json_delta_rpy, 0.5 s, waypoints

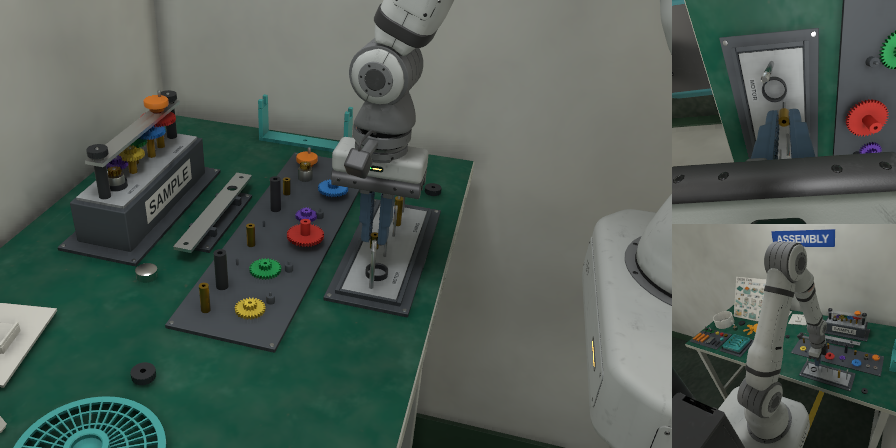R 436 -61 57, 0 0 -100, 100 -3 0, 11. Base. Camera 307 709 568, 19 -82 -54, -97 -25 3

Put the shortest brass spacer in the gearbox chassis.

{"arm": {"position": {"x": -0.1, "y": -0.1, "z": -23.4}, "rotation": {"roll": -0.1, "pitch": 0.0, "yaw": 0.2}, "grip": 0.00}, "base": {"forward": -0.3, "left": 0.0, "turn_left": 0.0}}
